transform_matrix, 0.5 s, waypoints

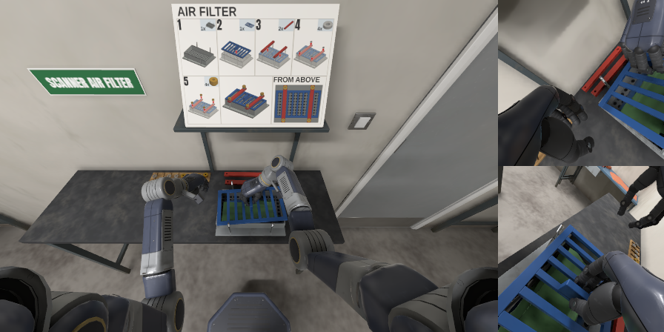R 508 -5 90, -3 4 -100, -17 98 5, 6, tips 16 34 124, 24 55 126, 4 54 125, -12 53 121, -28 52 109. L 501 194 172, 6 -3 -100, -94 35 -7, 26, tips 15 -27 124, 21 -67 125, 4 -68 125, -12 -68 122, -27 -70 109. Base. Head 0 49. Camera 113 1 789, 66 0 -75, 0 -100 0
right matrix: -0.985 -0.170 -0.032 0.508 -0.171 0.984 0.043 -0.005 0.024 0.048 -0.999 0.090; gripper: 0.006; thumb: 0.016 0.034 0.124; index: 0.024 0.055 0.126; middle: 0.004 0.054 0.125; ring: -0.012 0.053 0.121; little: -0.028 0.052 0.109
left matrix: -0.349 -0.935 0.061 0.501 -0.937 0.348 -0.026 0.194 0.003 -0.067 -0.998 0.172; gripper: 0.026; thumb: 0.015 -0.027 0.124; index: 0.021 -0.067 0.125; middle: 0.004 -0.068 0.125; ring: -0.012 -0.068 0.122; little: -0.027 -0.070 0.109
base: 0.000 0.000 0.000
head: 0.001 0.850

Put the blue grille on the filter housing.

right matrix: -0.989 -0.146 -0.034 0.509 -0.148 0.988 0.043 -0.004 0.027 0.048 -0.998 0.087; gripper: 0.000; thumb: 0.018 0.066 0.109; index: 0.019 0.034 0.115; middle: 0.004 0.048 0.122; ring: -0.012 0.051 0.120; little: -0.027 0.053 0.109
left matrix: -0.341 -0.937 0.069 0.501 -0.940 0.341 -0.023 0.193 -0.002 -0.073 -0.997 0.172
